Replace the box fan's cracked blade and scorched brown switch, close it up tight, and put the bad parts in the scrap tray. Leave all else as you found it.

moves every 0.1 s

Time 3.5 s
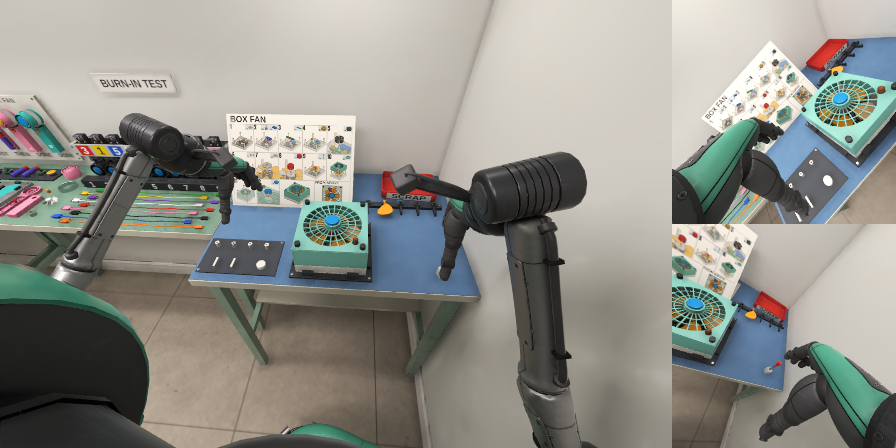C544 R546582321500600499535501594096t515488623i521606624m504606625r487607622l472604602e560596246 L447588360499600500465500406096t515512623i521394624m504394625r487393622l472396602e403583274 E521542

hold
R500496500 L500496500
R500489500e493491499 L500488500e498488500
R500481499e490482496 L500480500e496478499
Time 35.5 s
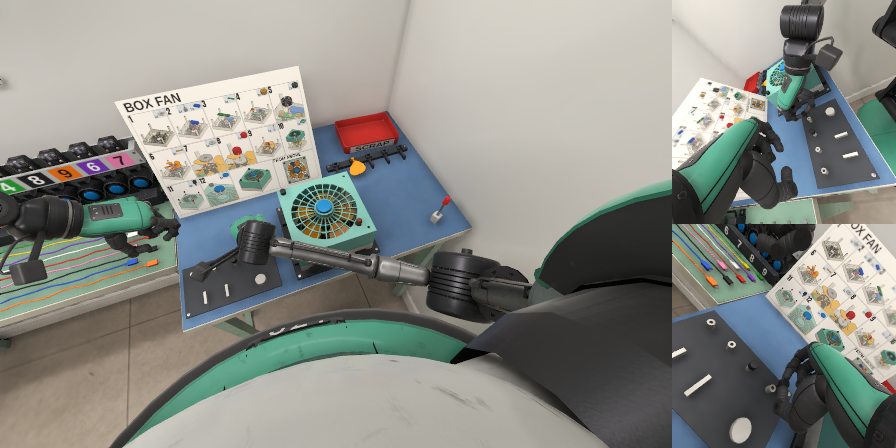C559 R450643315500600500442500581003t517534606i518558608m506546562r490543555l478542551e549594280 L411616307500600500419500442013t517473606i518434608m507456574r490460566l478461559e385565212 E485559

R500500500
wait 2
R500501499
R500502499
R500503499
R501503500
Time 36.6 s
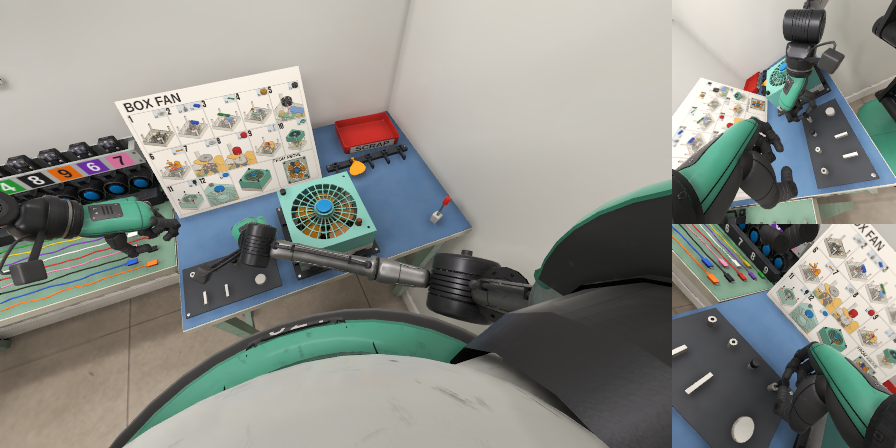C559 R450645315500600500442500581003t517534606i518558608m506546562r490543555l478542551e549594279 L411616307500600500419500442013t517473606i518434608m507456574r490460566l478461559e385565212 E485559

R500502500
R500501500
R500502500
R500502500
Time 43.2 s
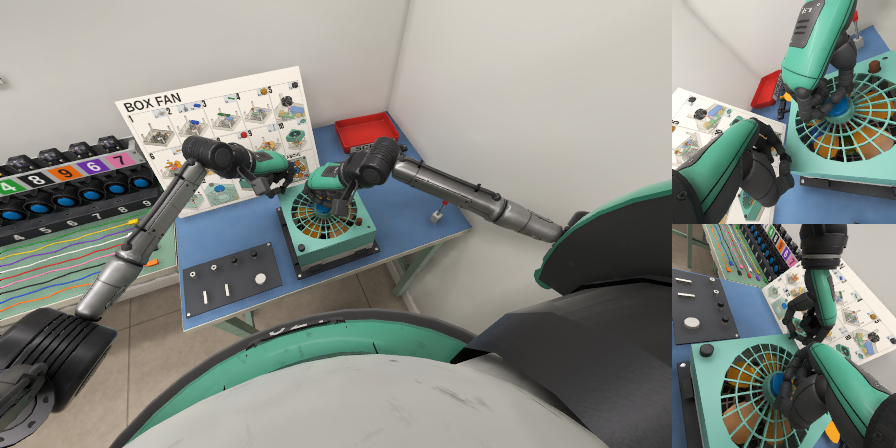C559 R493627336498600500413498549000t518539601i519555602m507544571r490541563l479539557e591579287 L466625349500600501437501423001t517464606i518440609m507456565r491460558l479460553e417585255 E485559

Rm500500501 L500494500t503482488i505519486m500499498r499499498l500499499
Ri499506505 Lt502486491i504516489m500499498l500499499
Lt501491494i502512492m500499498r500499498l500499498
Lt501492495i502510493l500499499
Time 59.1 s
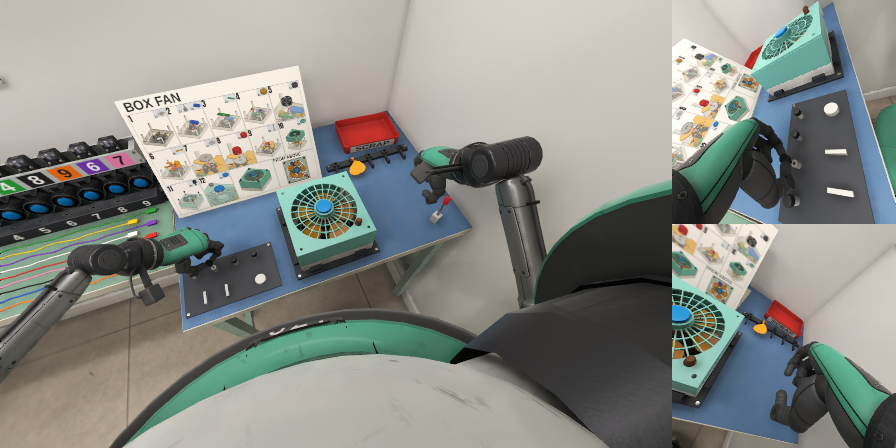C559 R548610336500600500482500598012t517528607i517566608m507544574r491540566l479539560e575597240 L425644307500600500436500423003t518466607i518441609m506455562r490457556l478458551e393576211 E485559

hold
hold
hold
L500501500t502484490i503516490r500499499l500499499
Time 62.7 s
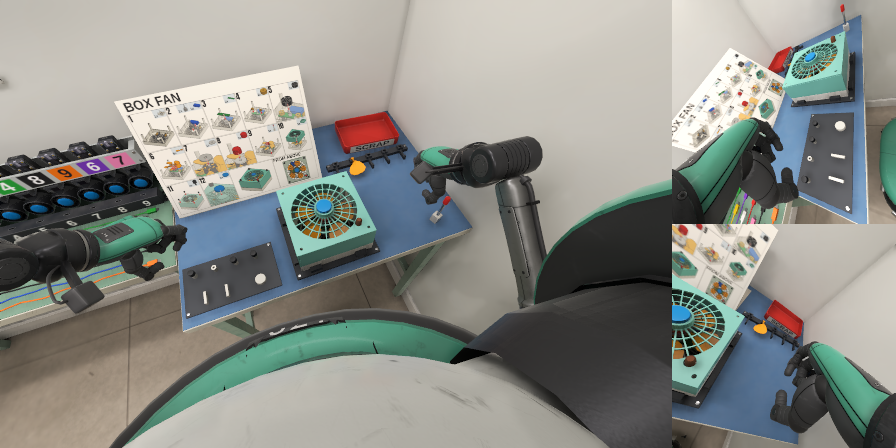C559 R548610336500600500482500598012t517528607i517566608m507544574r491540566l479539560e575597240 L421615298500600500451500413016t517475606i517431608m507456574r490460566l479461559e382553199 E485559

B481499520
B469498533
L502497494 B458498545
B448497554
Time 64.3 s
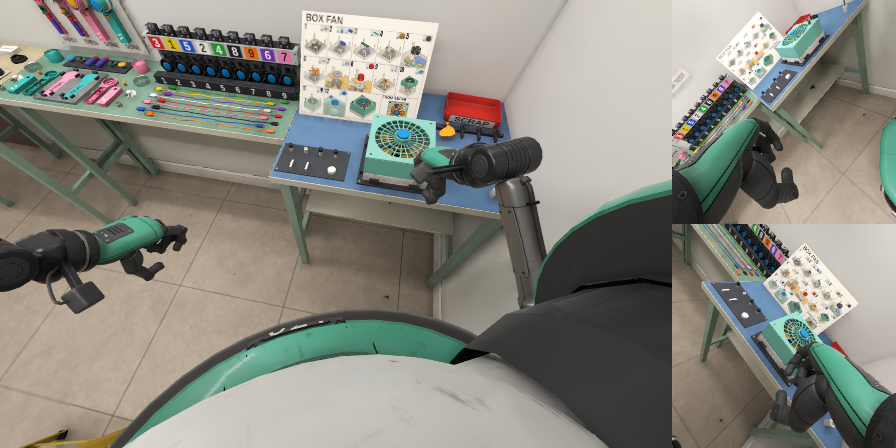C559 R547610337500600500482500598012t517528607i517566608m507544574r491540566l479539560e575597242 L421614299500600501451501413016t517475606i517431608m507456574r490460566l479461559e381553201 E485559

hold
hold
hold
hold
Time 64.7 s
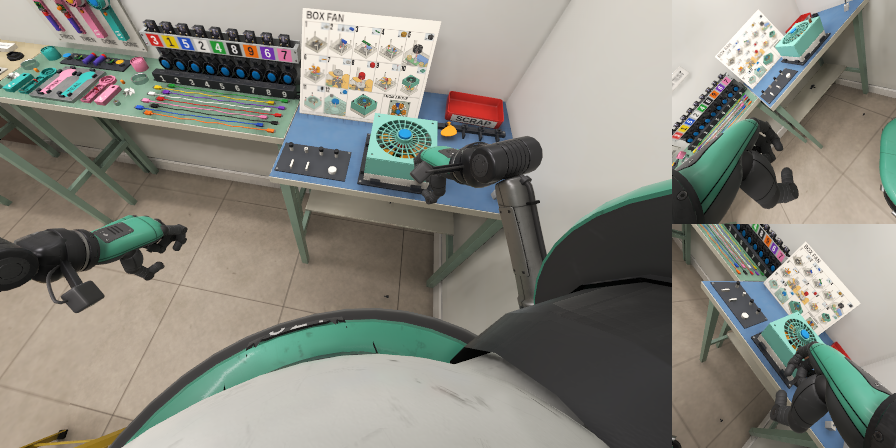C559 R548610336500600500482500598012t517528607i517566608m507544574r491540566l479539560e576597240 L421615298500600500451500413016t517475606i517431608m507456574r490460566l479461559e382553199 E485559

R507510494499504500500 L491507499500499500500
R512522491496509500500e505495483 L480516501
R517532488494513500500e510493478 L470523501500498500500
R521538485494516500500e506493477 L465527501500498500500
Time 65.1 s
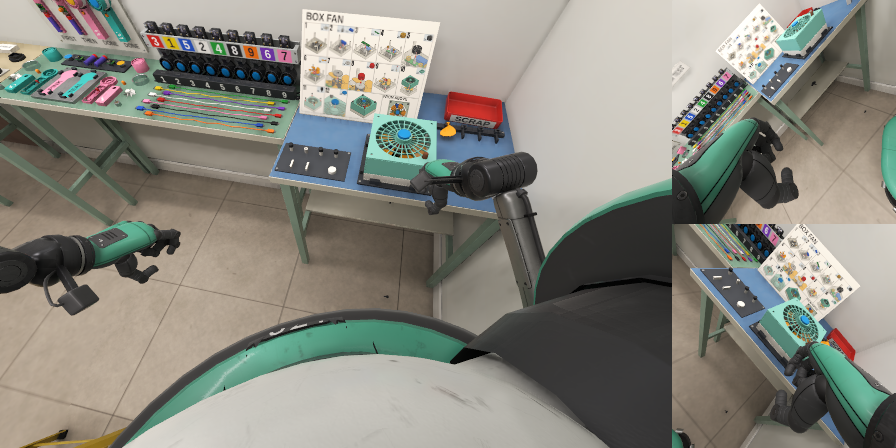C559 R552618333499600495493505600012t517528607i517566608m507544574r491540566l479539560e577595234 L413621299500600500453500412016t517475606i517431608m507456574r490460566l479461559e382553199 E485559

R522542484494517500500e507492478 L463529500500497500500
R520542485494516500500e503494483 L462529500
R517544487494514500500e498496487 L463528501501498500500
R514548488495511501500e505495491 L465528501500497500500
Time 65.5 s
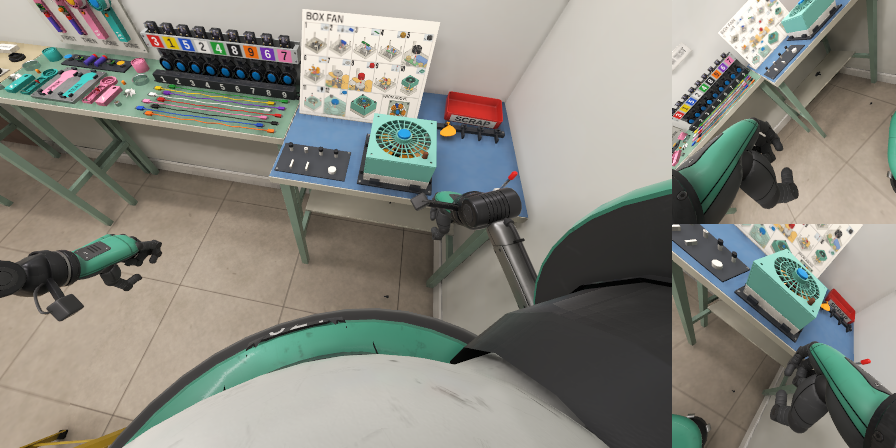C559 R561637326497599487516514598012t517528607i517566608m507544574r491540566l479539560e578593227 L397633299501600500456501410016t517475606i517431608m507456574r490460566l479461559e384557199 E485559

R511550490495509501500e505497496 L471522501
R510551492496508501500 L480516500500499501500
R508550494496508502500 L490508500
R507551493496507502500e502502508
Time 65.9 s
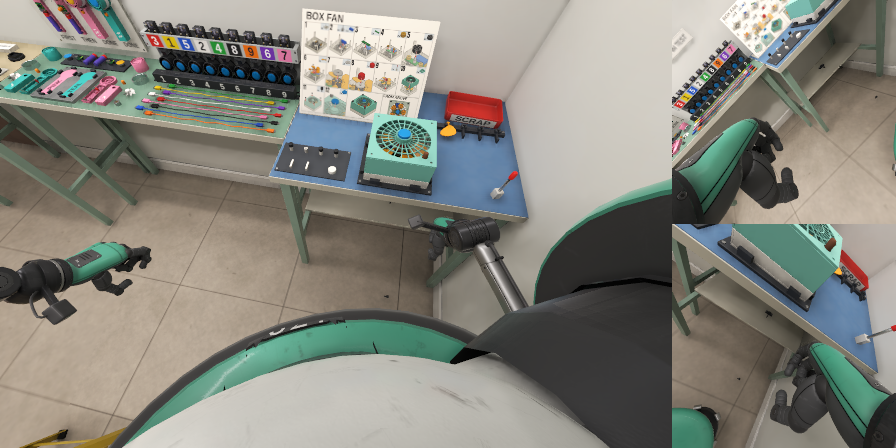C559 R565659321493598480528521594012t517528607i517566608m507544574r491540566l479539560e577593226 L388640299500600500458500409016t517475606i517431608m507456574r490460566l479461559e386562201 E485559

R507551493496507501500e504502511
R508551494496508501500e495505511
R507551494497508502500
R506551493497507501500e492507516
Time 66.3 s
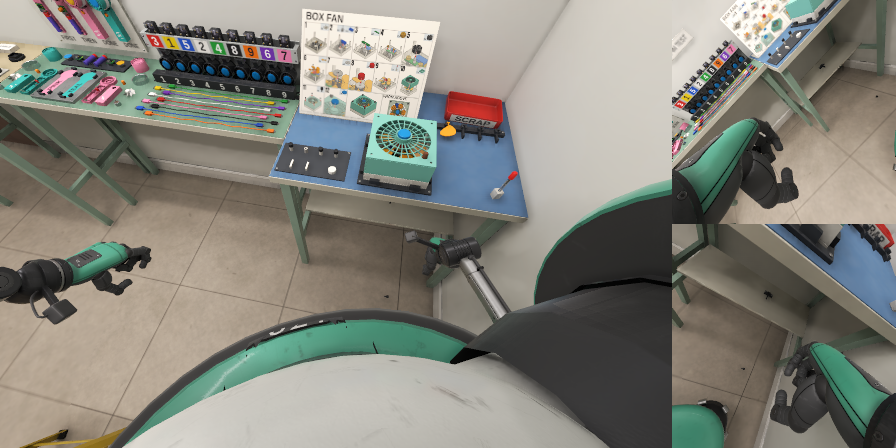C559 R567681318488596475537527589012t517528607i517566608m507544574r491540566l479539560e576595231 L388640299500600500458500409016t517475606i517431608m507456574r490460566l479461559e386562201 E485559

R506550493496507501500e498506521
R508548494496508501500e497506524
R507540495497507501500
R504529496498504501500
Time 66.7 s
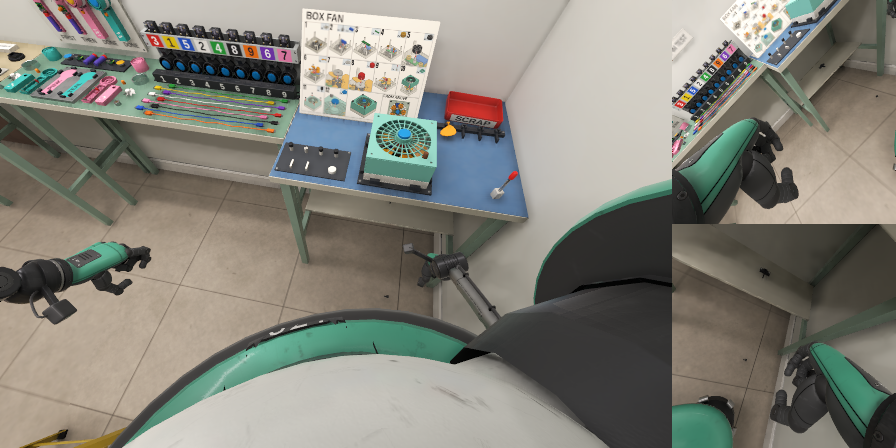C559 R569701315483594471546533583012t517528607i517566608m507544574r491540566l479539560e574597241 L388640299500600500458500409016t517475606i517431608m507456574r490460566l479461559e386562200 E485559

R502515497499502500500
hold
hold
hold
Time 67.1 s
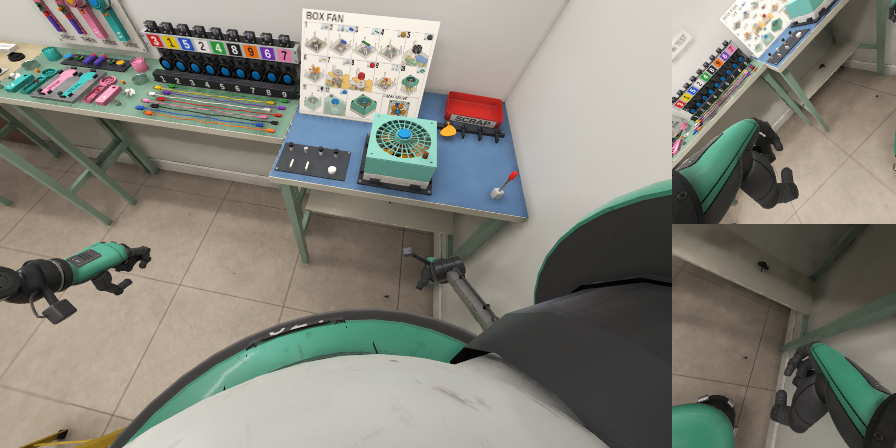C559 R570705315483594471547534582012t517528607i517566608m507544574r491540566l479539560e573598243 L388640299500600500458500409016t517475606i517431608m507456574r490460566l479461559e386562201 E485559

hold
hold
R500500501 L499500500
L499500501
R499500501
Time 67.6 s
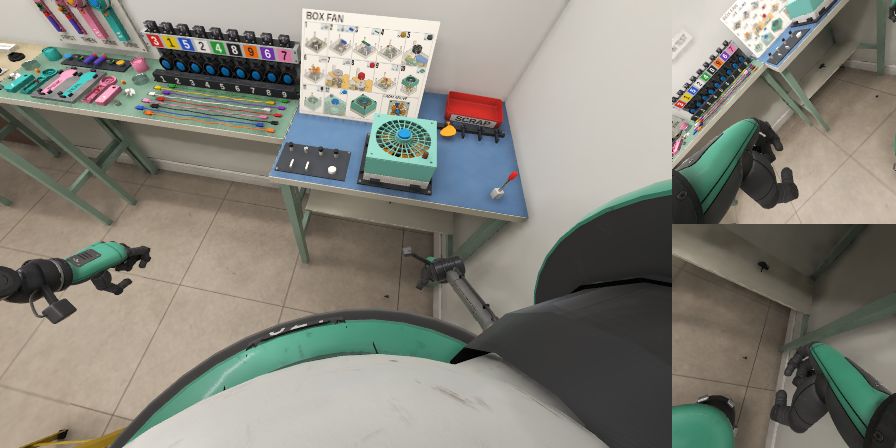C559 R570705315483594471547534582012t517528607i517566608m507544574r491540566l479539560e573598243 L387640299500600500458500409016t517475606i517431608m507456574r490460566l479461559e386562201 E485559

hold
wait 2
R500501500
R500503500 L500503500
R500506500e498507499 L500507500e502509499
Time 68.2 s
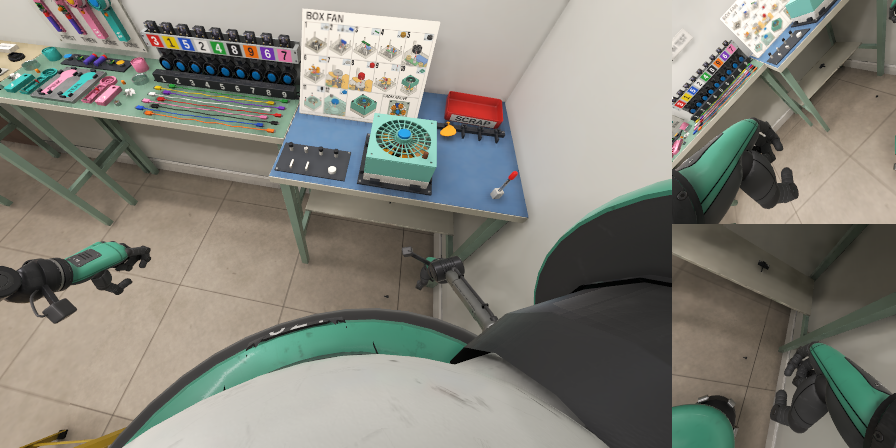C559 R570706315483594471547534582012t517528607i517566608m507544574r491540566l479539560e573598244 L387640299500600500458500409016t517475606i517431608m507456574r490460566l479461559e386562201 E485559

R500510500e498513498 L500511500e501514498
R500514499e498517497 L500514499e500516499
R501516500e498518498 L499515500e500517499
R501520500e498520499 L500519500e500520500
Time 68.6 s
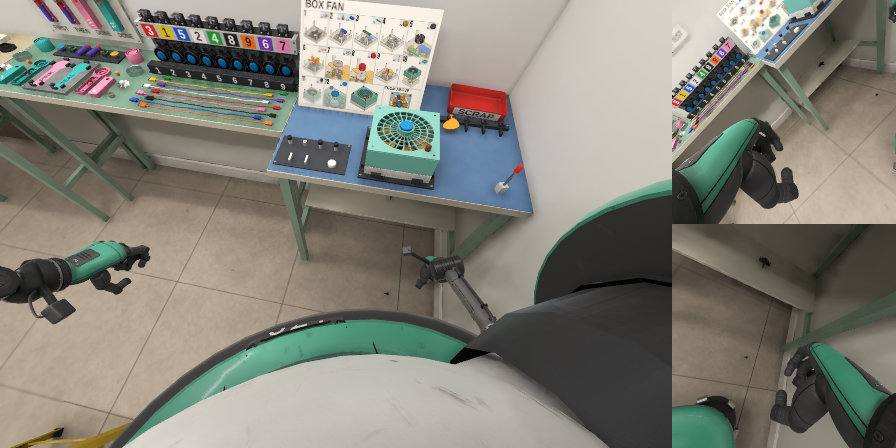C560 R570705313483594471547534582012t517528607i517566608m507544574r491540566l479539560e572598242 L388640298500600500458500409016t517475606i517431608m507456574r490460566l479461559e387563199 E485559

R500523500e498522501 L500523500e500523500
R500525500e497523502 L500526500e501524501
R500525500e497522502 L500526500e501524501
R500522499e498521500 L500522500e500521501
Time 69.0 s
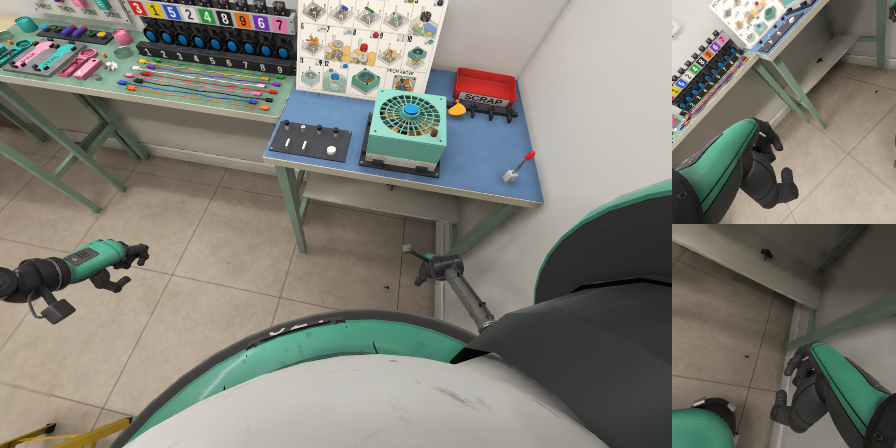C561 R571706311483594471547534581012t517528607i517566608m507544574r491540566l479539560e571598241 L388641295500600500458500409016t517475606i517431608m507456574r490460566l479461559e388563197 E485559

R500519499e499520499 L500519500e499519500
R500519499e499520500 L500519500500499500500e499518500
R500519500499500500500e499520500 L500518500e499518500
R500520500e499521500 L500519500499500500500e499519500
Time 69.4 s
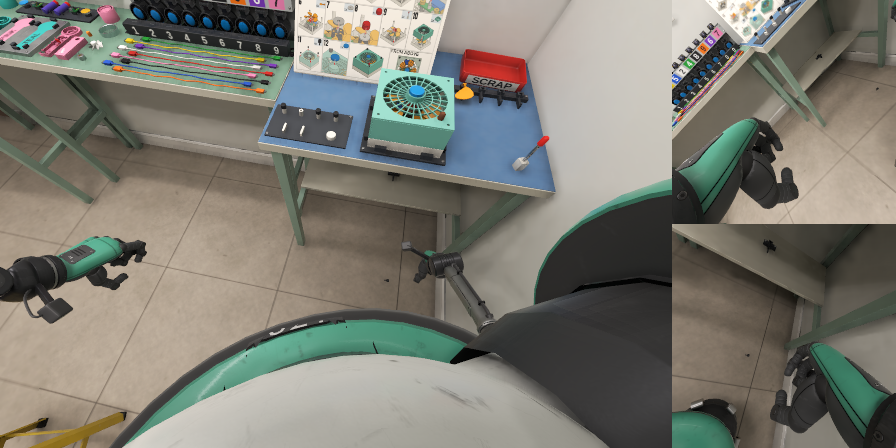C563 R571706308483594470547534581012t517528607i517566608m507544574r491540566l479539560e571597238 L389641293500600500458500409016t517475606i517431608m507456574r490460566l479461559e388562195 E485559

R500521499e499522499 L500521500e499520501
R500522499e498522499 L500523500e499521501
R500522500e498522500 L500523500e500521500
R500521500e499521500 L500521499e500520500
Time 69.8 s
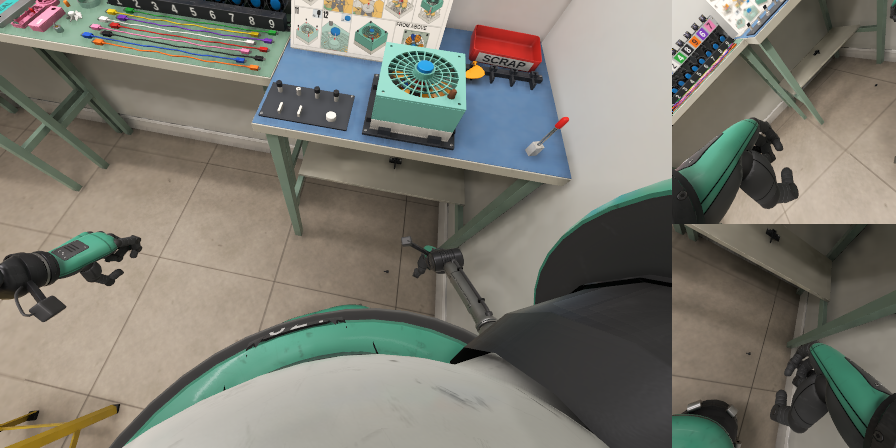C565 R573705304483594470547535581012t517528607i517566608m507544574r491540566l479539560e572596234 L390640289500600499458499409016t517475606i517431608m507456574r490460566l479461559e389560192 E485559

R501520500e500520499 L500519499e499519500
R501521499e499521500 L500521500e499520500
R500522499e499521500 L500522500e500520501
R499521500e499521500 L500521500e500520500
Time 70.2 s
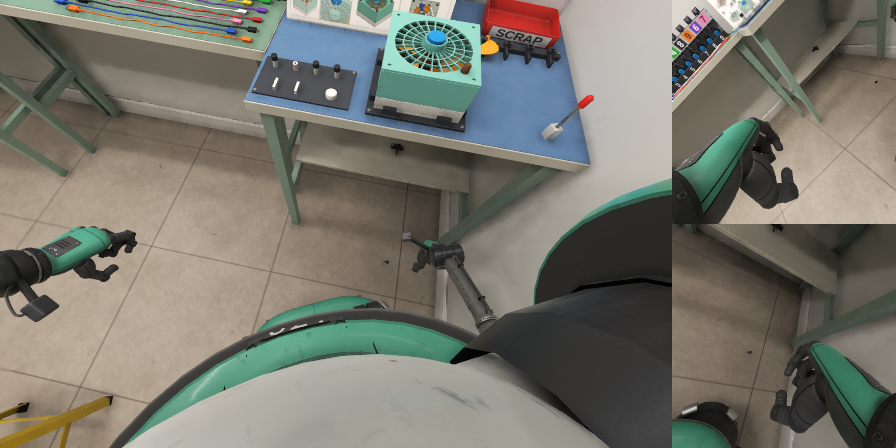C567 R574703300483594470547535581012t517528607i517566608m507544574r491540566l479539560e572594230 L391639285500600499458499409016t517475606i517431608m507456574r490460566l479461559e390558188 E485559

R500520500e499521499 L500520500e500520500
R500520500e499521499 L500520500e500520500
R500522499e498521500 L499521499e501521500
R500521500e498521500 L500521500e501521500
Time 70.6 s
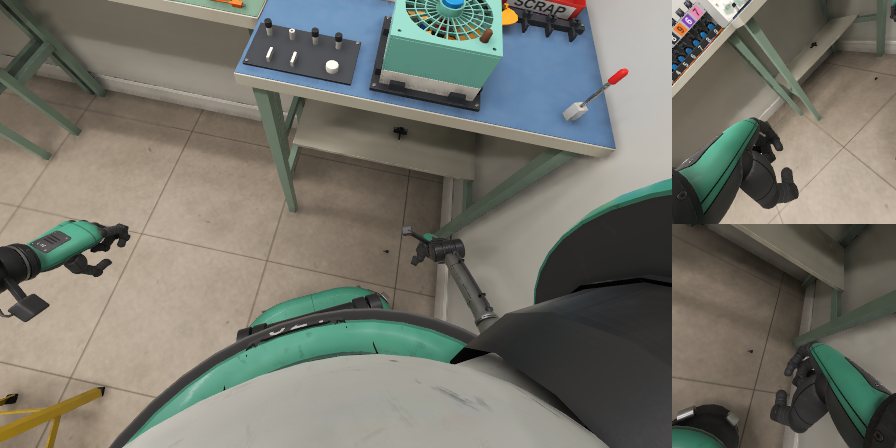C570 R575702295483594470547535581012t517528607i517566608m507544574r491540566l479539560e573593226 L393637281500600499457499410016t517475606i517431608m507456574r490460566l479461559e391556184 E485559

R500520500e499521499 L500520500e501521500
R500519499e500521499 L500520500e501522499
R500521499e499521500 L500521499e502523500
R500521500e499521500 L500520499e502522500
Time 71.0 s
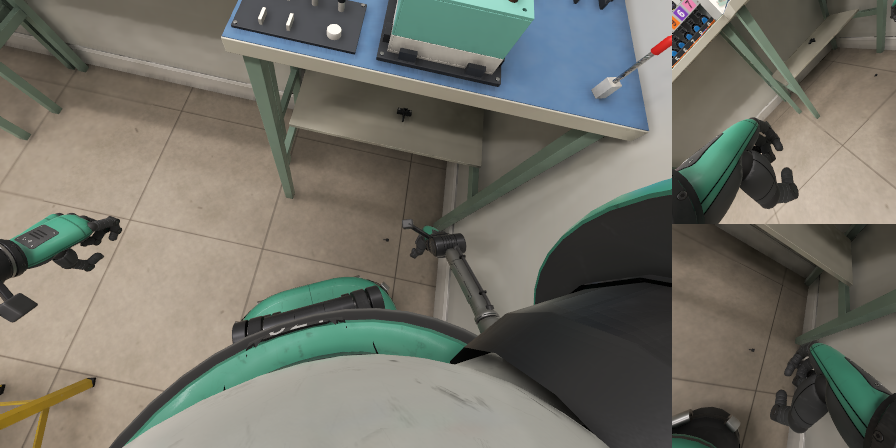C573 R577699289483594470548535581012t517528607i517566608m507544574r491540566l479539560e574590220 L394634276500600499457499410016t517475606i517431608m507456574r490460566l479461559e392554179 E485559

R500521501e499522500 L500520500e502523500
R500521500e499522499 L499521501e503525500
R500521500e499522499 L500521500e504525500
R500520499e499522499 L500520499e504524499
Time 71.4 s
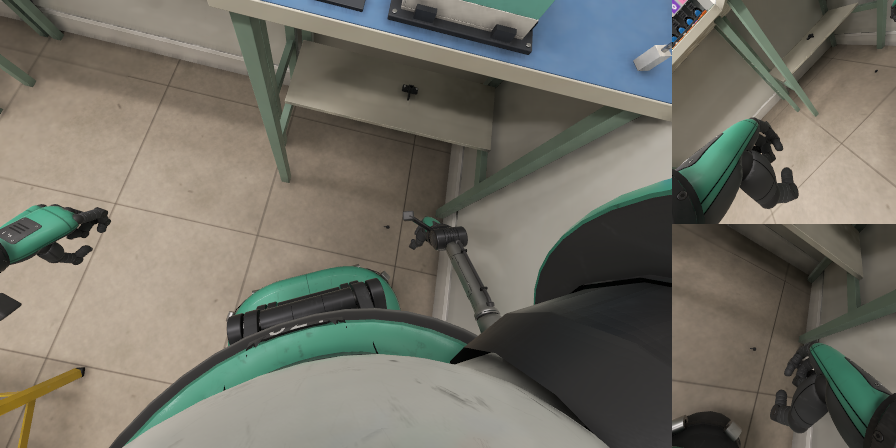C576 R578695284483594470548535580012t517528607i517566608m507544574r491540566l479539560e575587214 L396630271500600499456499410016t517475606i517431608m507456574r490460566l479461559e395552174 E485559

R500521499e499522499 L500521499e504525499
R500521500e498522500 L499522500e505526500
R499520501e498522500 L500521501e505525500
R499520501e498522500 L500520500e505525500
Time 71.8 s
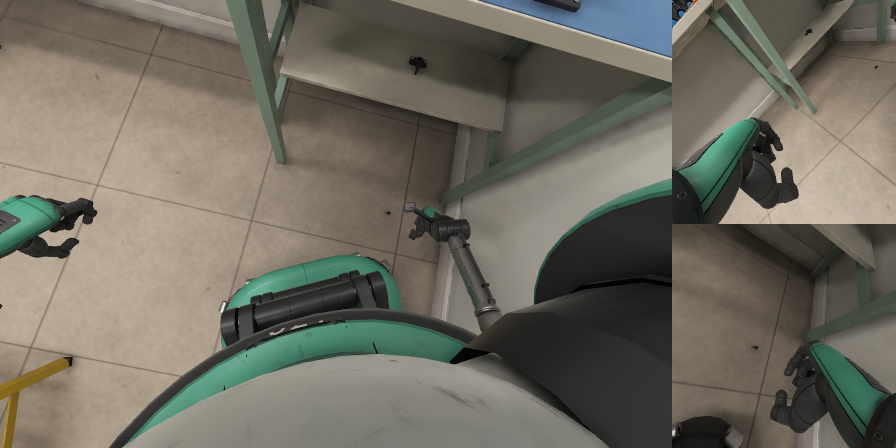C579 R580691278482594470549535580012t517528607i517566608m507544574r491540566l479539560e575583208 L397626266500600499456500410016t517475606i517431608m507456574r490460566l479461559e398549169 E485559

R500522500e498522500 L500520499e506526499
R500520501e499521500 L500519500e507526499
R499518501e499520499 L500518501e507526499
R499516501e498520498 L499516501e508525499
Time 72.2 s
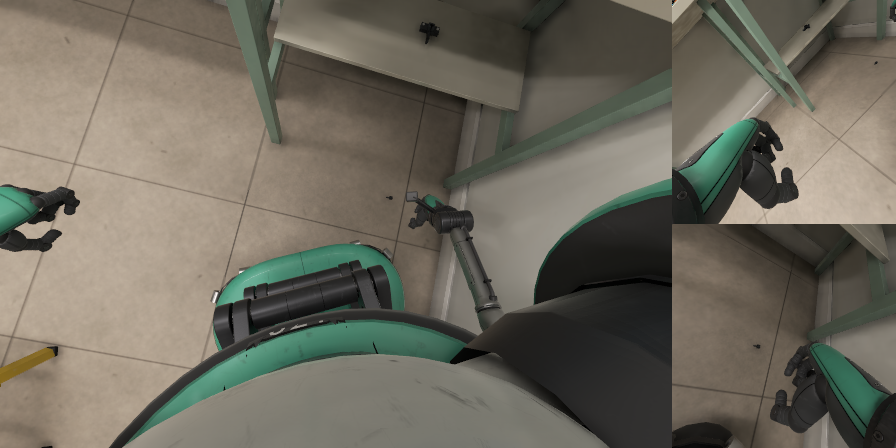C581 R581686272482594470550535580012t517528607i517566608m507544574r491540566l479539560e576579201 L399621261500600499455500411016t517475606i517431608m507456574r490460566l479461559e402546163 E485559

R500514501e498518497 L500513501e508523498
R500510501501499500500e499513498 L500509500e507518498
R500506501e498508499 L500505500501500501500e506512499
R500502501 Le504506499
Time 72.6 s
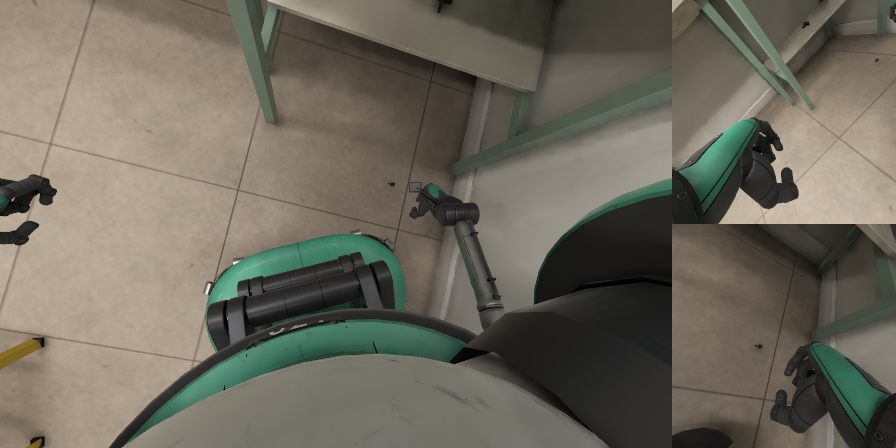C582 R583679267482594471550534580012t517528607i517566608m507544574r491540566l479539560e576574195 L400614258500600500454500411016t517475606i517431608m507456574r490460566l479461559e405544159 E485559

R500501501 L500501500
hold
hold
hold
Ri501498501m499495500
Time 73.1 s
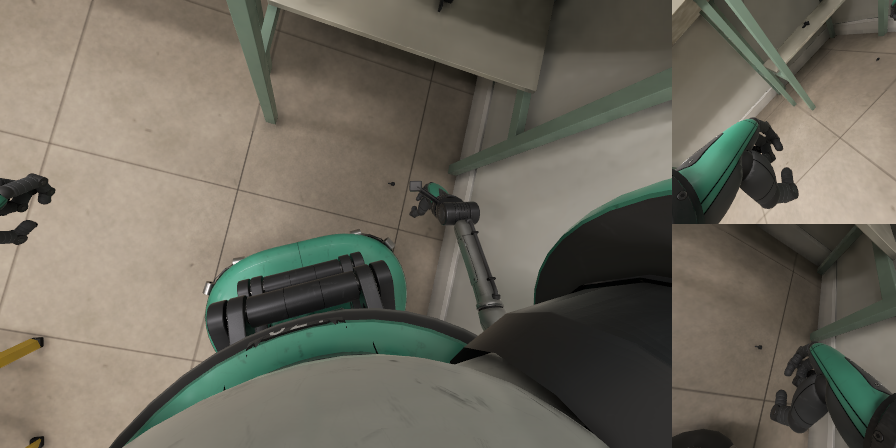C582 R583679268482594471550534580012t517528607i517566608m507544574r491540566l479539560e575574195 L400614258500600500454500411016t517475606i517431608m507456574r490460566l479461559e405544159 E485559

Ri503493502m499498505
Ri503498504m499503510
Ri502498503m499504510
Ri501514505m500505510
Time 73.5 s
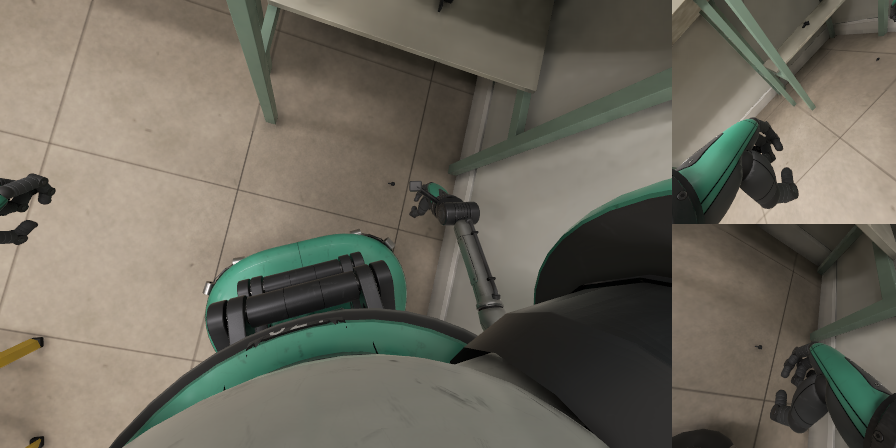C582 R583679268482594471550534580011t517528607i521563612m505544583r491540566l479539560e575574195 L400614258500600500454500411016t517475606i517431608m507456574r490460566l479461559e405544159 E485559

Ri501514505m500506510
Ri501515504m500507510
Ri502515502m499508509
Ri501516501m500509509
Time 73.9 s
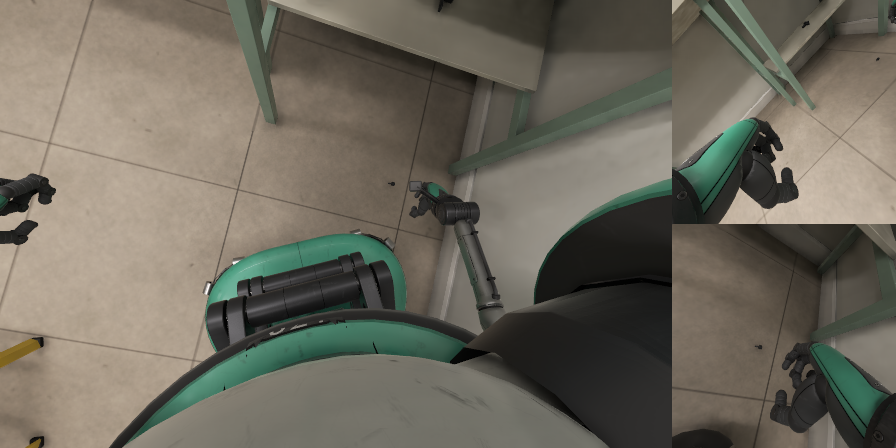C582 R583680267482594471550534580024t518528607i522582617m505552596r491540566l479539560e575574195 L400614258500600500454500411016t517475606i517431608m507456574r490460566l479461559e405544159 E485559

Ri501516500m500510508
Ri501516499m500510508
Ri501516497m500511507
Ri501516496m500512506 B501500500
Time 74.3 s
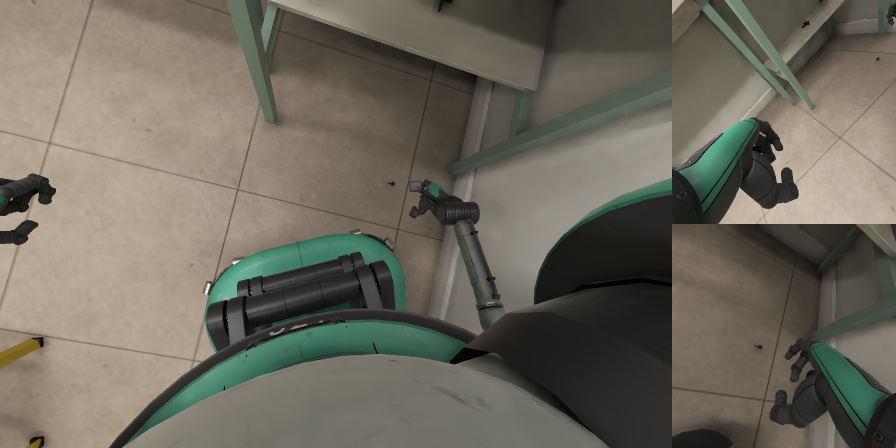C582 R583680267482594471550534580042t518527607i523603617m505565607r491540566l479539560e575574195 L400614258500600500454500411016t517475606i517431608m507456574r490460566l479461559e405544159 E485559

Ri501516495m500513506 B506498500
Ri501514495m499513505 B514493500
Ri501511496m499511504 B523488500
Ri501508497m500508504 B531485500
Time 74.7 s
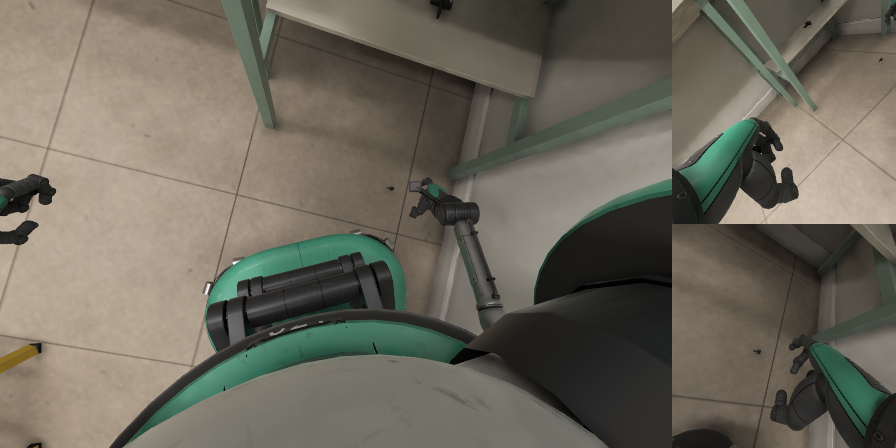C582 R583680268482594471550534580059t517528607i525622611m504581614r491540566l479539560e576574196 L400614258500600501454500411016t517475606i517431608m507456574r490460566l479461559e406545159 E485559

Ri501506498m500506503 B537483500
Ri500506497m500505503 B538482500
Ri500506497m500505503 B537482500
Ri500505497m500504503 B533484500
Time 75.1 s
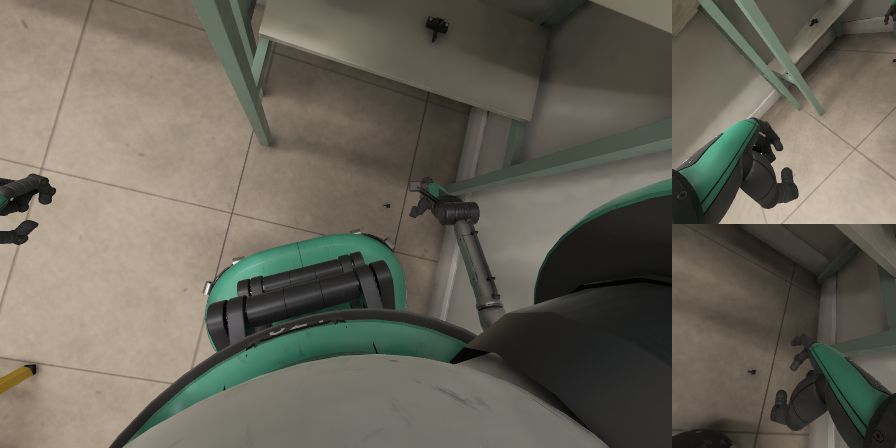C582 R583680267482594471550534580067t517528607i525631607m504589618r491540566l479539560e575574195 L400614258500600500454500411016t517475606i517431608m507456574r490460566l479461559e405544159 E485559

Ri501505497m500504503 B527487500
Ri501504497m500505503 B518491500
Ri500504498m500505502 B509496500
Ri500504498m500505502
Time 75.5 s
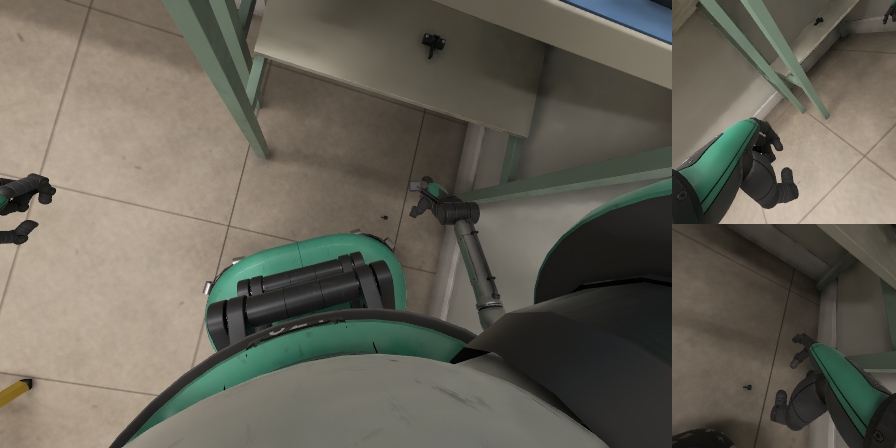C582 R582680267482594471550534580074t517528607i526637603m504595622r491540566l479539560e575574195 L400614258500600500454500411016t517475606i517431608m507456574r490460566l479461559e405544159 E485559

Ri500503497m500505502
Rm500505502
Ri500502498m500505501 L500500500
Ri501505495m500506501
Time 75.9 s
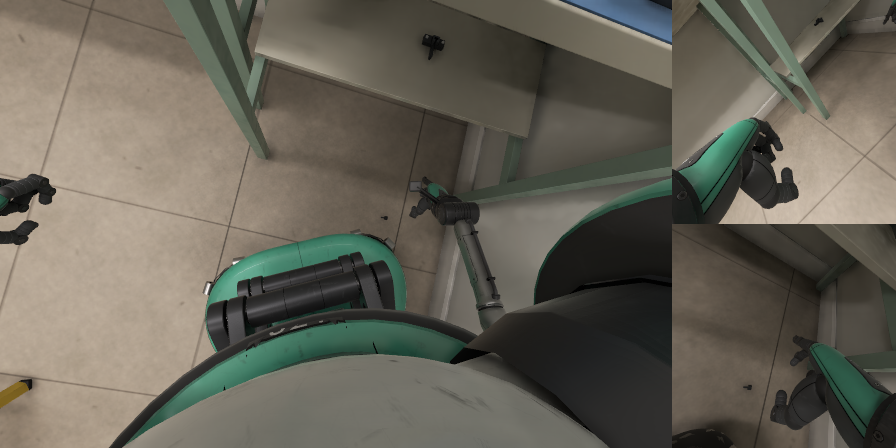C582 R583680267482594471550534580078t517528607i526638603m504602624r491540566l479539560e575574195 L400614258500600500454500411016t517475606i517431608m507456574r490460566l479461559e405544159 E485559

hold
Ri500501498
hold
hold
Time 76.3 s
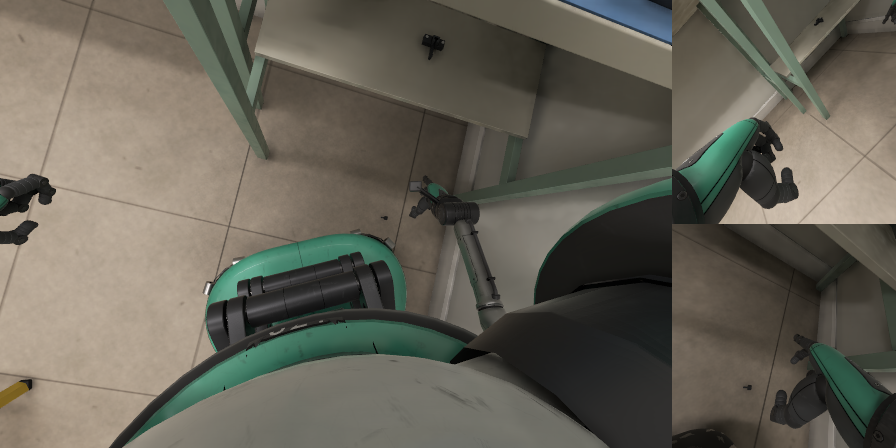C582 R583680267482594471550534580081t517528607i526640602m504606625r491540566l479539560e575574195 L400614258500600500454500411016t517475606i517431608m507456574r490460566l479461559e405544159 E485559

Ri501505494m500512498
Ri501505494
Ri501505494m500510498
Ri501504495m500504499
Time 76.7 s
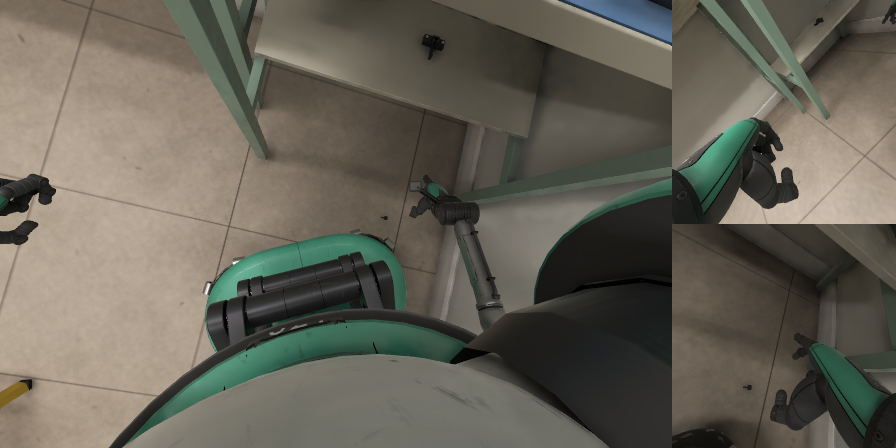C582 R583680267482594471550534580088t518528607i527643598m504618623r491540566l479539560e575574195 L400614258500600500454500411016t517475606i517431608m507456574r490460566l479461559e405544159 E485559

Ri500503496
hold
hold
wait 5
R500499499
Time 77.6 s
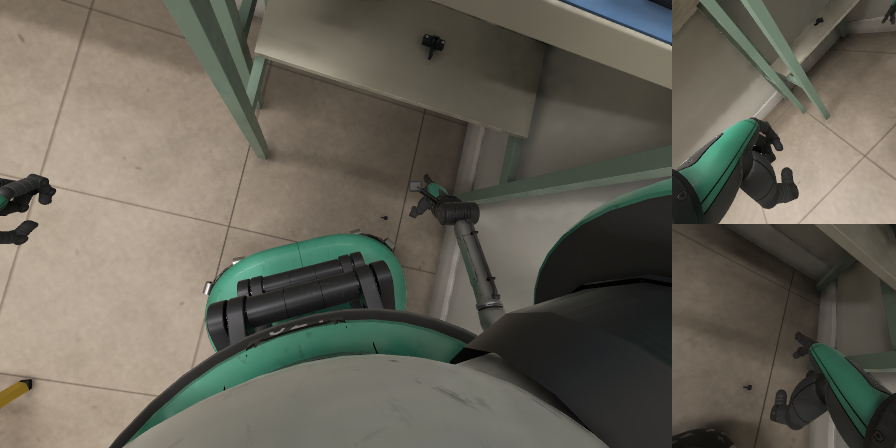C582 R583680267482594471550534580089t518528607i527644597m504620623r491540566l479539560e575574195 L400614258500600500454500411016t517475606i517431608m507456574r490460566l479461559e405544159 E485559

hold
hold
R500500500
R499501499
R495504495498503502500e503500502
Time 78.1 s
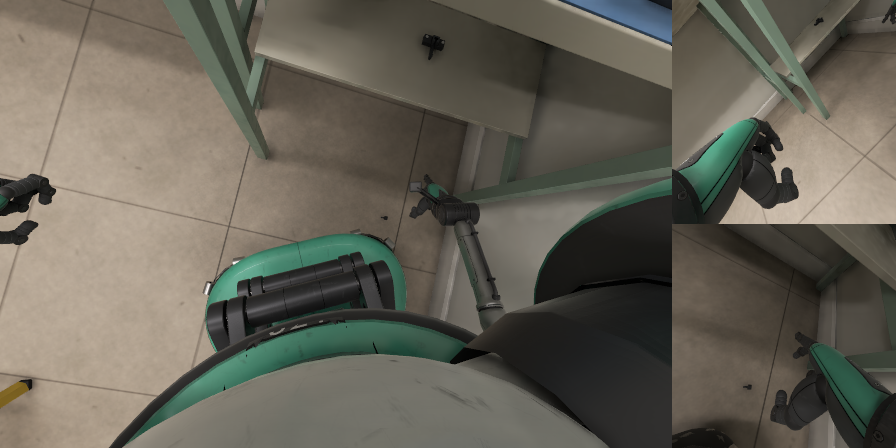C582 R583680267482594471550534580089t517528607i527644597m504620623r491540566l479539560e575574195 L400614258500600500454500411016t517475606i517431608m507456574r490460566l479461559e405544159 E485559

R490507491495507504500e508500503
R486510486493510506500e511500505
R482513482492512508500e513500506
R481514481491513508500e514500508
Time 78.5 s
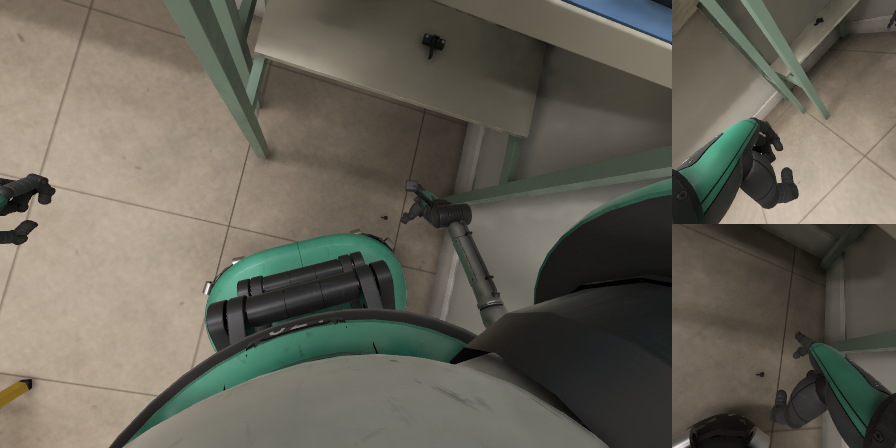C582 R576683261470589466557545569089t517528607i527644597m504620623r491540566l479539560e579574197 L400614258500600500454500411016t517475606i517431608m507456574r490460566l479461559e405544159 E485559

R482515482491513508500e512501510
R486514485492511507500e505503509
R490514489494509506500e498506508
R491516492496506504500e495507508
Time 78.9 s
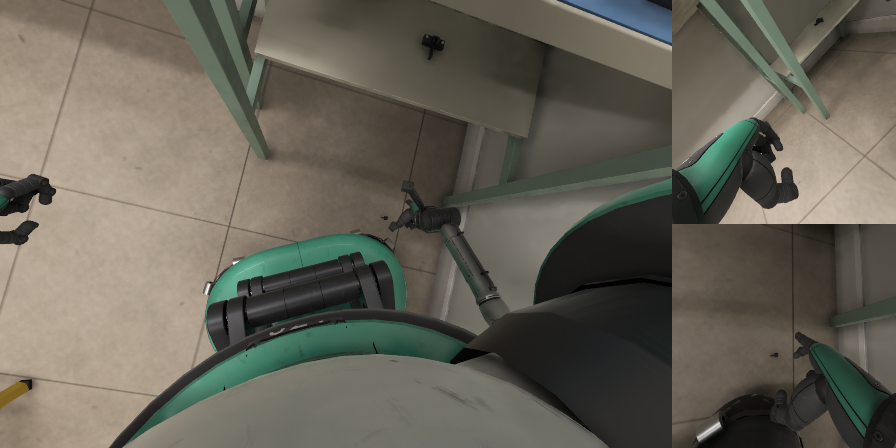C582 R569690254455581462562558553089t518528607i527644597m504620623r491540566l479539560e582575200 L400614258500600500454500411016t517475606i517431608m507456574r490460566l479461559e405545159 E485559

R493517494e499506510
R495519495e503505512
R498520497e501507513
R499520498e496508513
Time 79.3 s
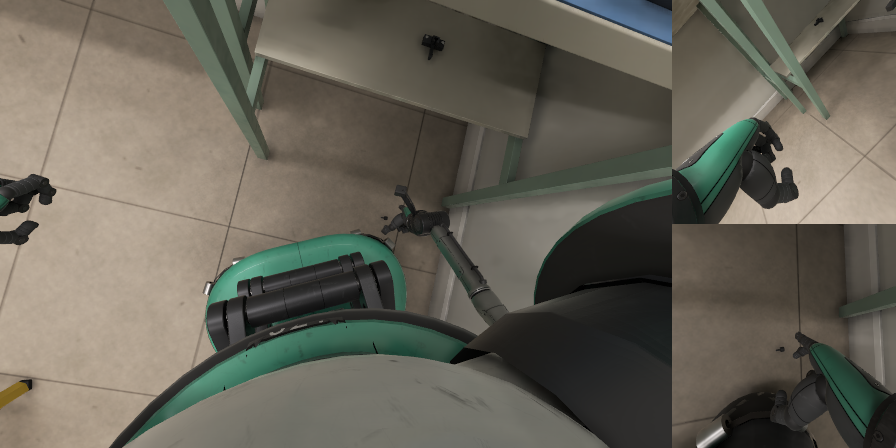C582 R567698252453580462562560551089t517528607i527644596m504620623r491540566l479539560e582578205 L400614258500600500454500411016t517475606i517431608m507456574r490460566l479461559e405545159 E485559

R498520499e493509513
R498520498
R499520498
R499519499
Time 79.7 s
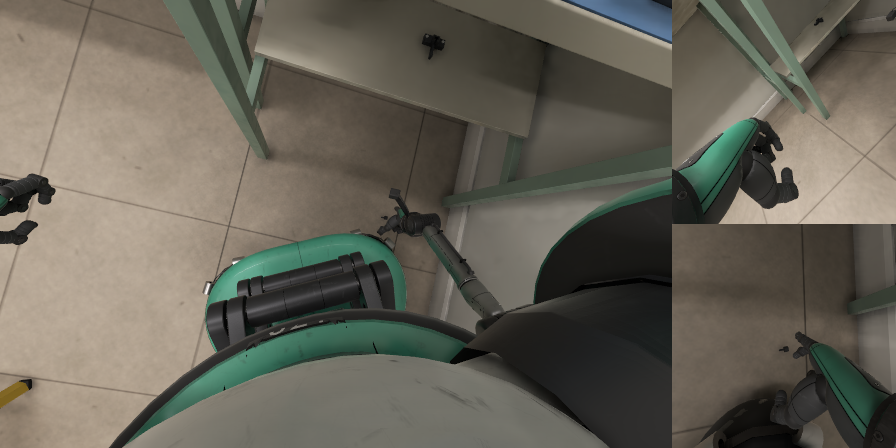C582 R566707251453580462561560551090t517528607i527644596m504620623r491540566l479539560e579582211 L400614258500600500454500411016t517475606i517431608m507456574r490460566l479461559e405544159 E485559

R498518499500501499500
R499511499
R500503499
hold
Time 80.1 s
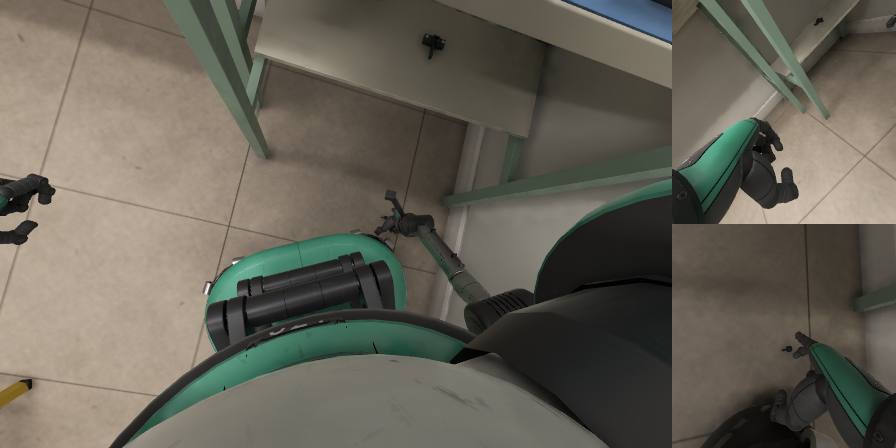C582 R565712251454580462562560550089t518528607i527644596m504620623r491540566l479539560e576584216 L400614258500600500454500411016t517475606i517431608m507456574r490460566l479461559e405544159 E485559

hold
hold
R500500499500501501500
R499501498499503503500
R499503498498503503500
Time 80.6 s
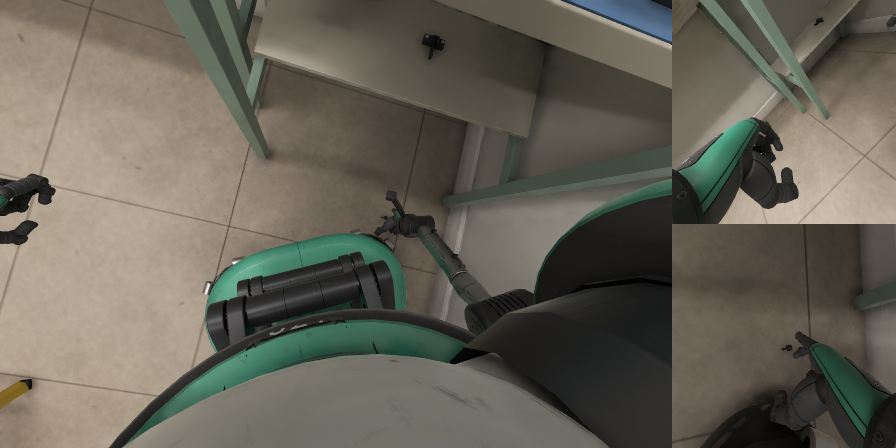C582 R565712250451579462562561549090t517528607i527644596m504620623r491540566l479539560e576584216 L400614258500600500454500411016t517475606i517431608m507456574r490460566l479461559e405544159 E485559

R499504500
R500505499
R500506500
R500506500
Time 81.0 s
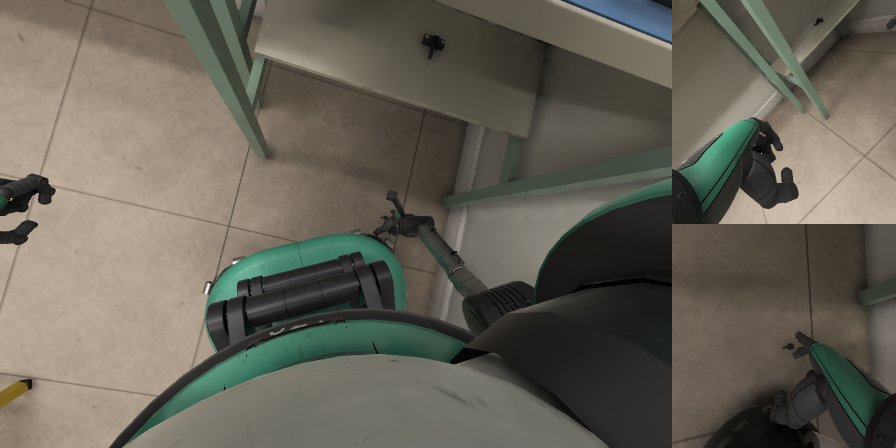C582 R565714250450578462562563547090t517528607i527644596m504620623r491540566l479539560e576585219 L400614258500600500454500411016t517475606i517431608m507456574r490460566l479461559e405544159 E485559

R500505500
R500505500
R500505500
R500505500
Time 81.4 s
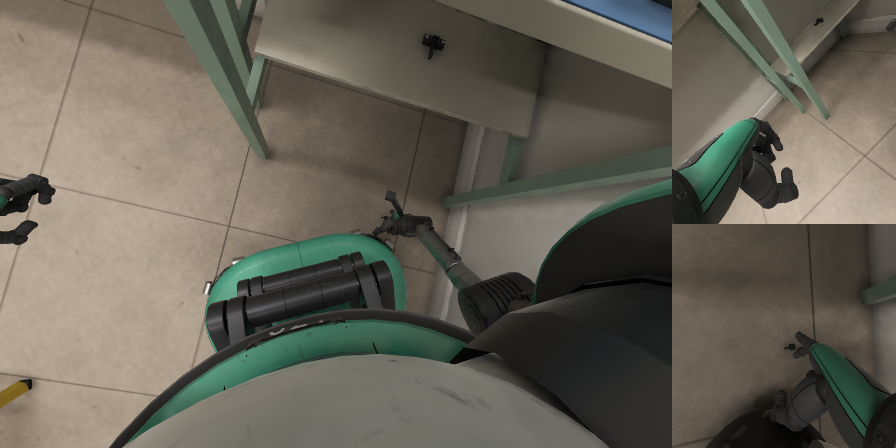C582 R565716250450578462562563547089t517528607i527644596m504620623r491540566l479539560e574586222 L400614258500600500454500411016t517475606i517431608m507456574r490460566l479461559e405544159 E485559

R500505500
R500505500
R500504500
R500503500
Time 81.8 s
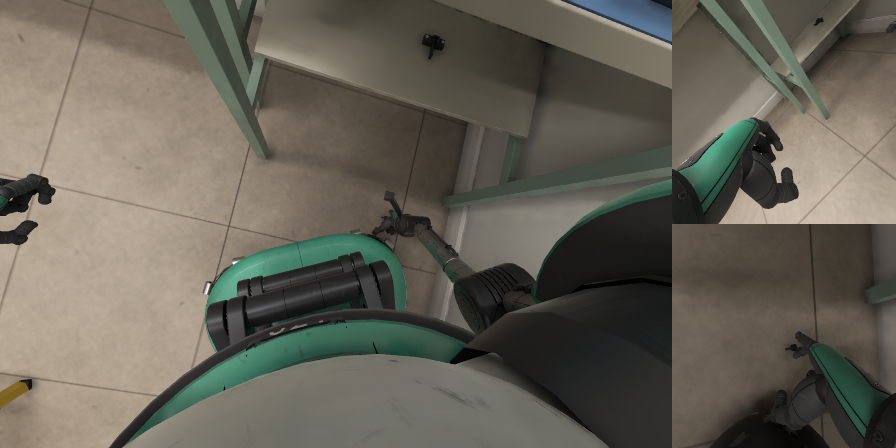C582 R564718250450578462562563547090t517528607i527644596m504620623r491540566l479539560e573587225 L400614258500600500454500411016t517475606i517431608m507456574r490460566l479461559e405544159 E485559

R500502500
R500502501
R500502500
R500502499
